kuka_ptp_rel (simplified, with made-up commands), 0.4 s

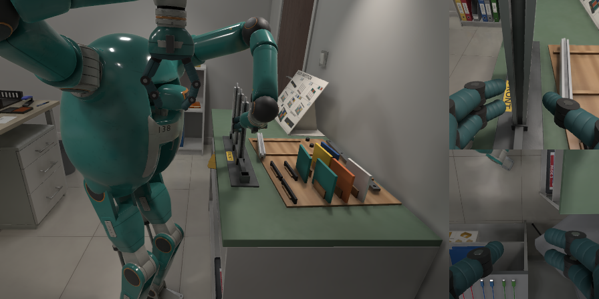R joints 108 84 -60 128 125 -101 44, 296 -221 336, 0 -1 -100, 87 50 0, 39, tips 0 -29 146, 12 28 147, -12 28 147. L joints 121 24 -122 89 -51 106 94, 346 172 173, -43 74 -52, 87 49 -3, 35, tips 0 27 145, 12 -26 147, -12 -25 147. Torso joints 479. Base. Camera 624 -710 482, -34 85 -40, 91 40 6

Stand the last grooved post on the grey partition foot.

R: PTP_REL {A1 -0.03, A2 0.05, A3 0.01, A4 0.01, A5 0.00, A6 0.00, A7 -0.05}
L: PTP_REL {A1 1.51, A2 8.73, A3 3.44, A4 2.06, A5 -4.43, A6 -8.53, A7 -4.75}
L: GRIP(28.3)
L: SET_thumb({thumb_x 0.0, thumb_y -2.1, thumb_z -0.5})
L: SET_index({index_x 0.0, index_y 2.4, index_z -0.4})
L: SET_middle({middle_x 0.0, middle_y 2.9, middle_z -0.4})
